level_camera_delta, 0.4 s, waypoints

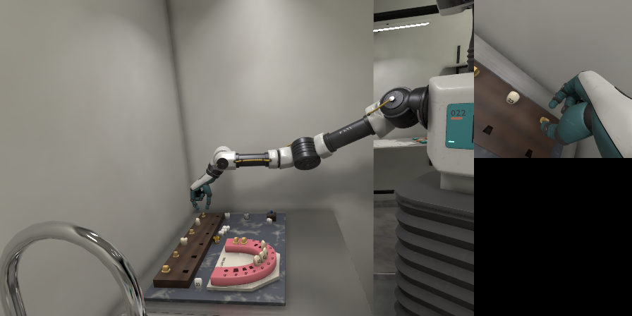R -179 399 1085, 0 100 0, -99 0 10, 12, tips 15 28 125, 15 67 125, 6 43 74, -10 40 66, -21 39 60. Base. Camera 486, -2 19 98, 100 9 0

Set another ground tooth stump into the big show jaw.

R496506515501507501500t500501500i500499500m500500499r500500500l500500500 B500500500
